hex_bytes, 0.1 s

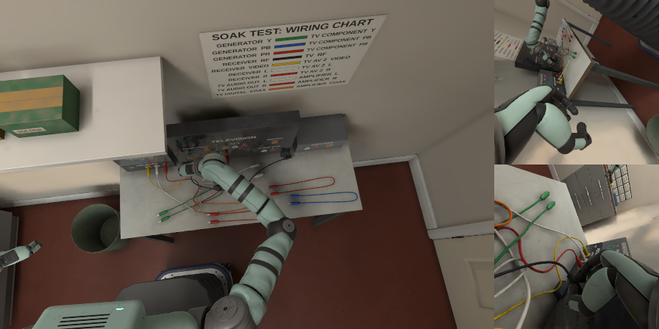R -204 1153 316, -6 93 38, -99 0 -14, 1, tips 15 29 90, 15 48 91, 5 38 53. L -696 1093 38, -17 91 37, -91 0 -41, 8, tips 15 -24 91, 15 -54 92, 6 -36 62. Base. Camera 1218, 0 96 28, 100 0 0

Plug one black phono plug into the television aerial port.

800800800800800800FFF8007F3806800813806800800800800800800800800800E48800800800800800800800800800800800800
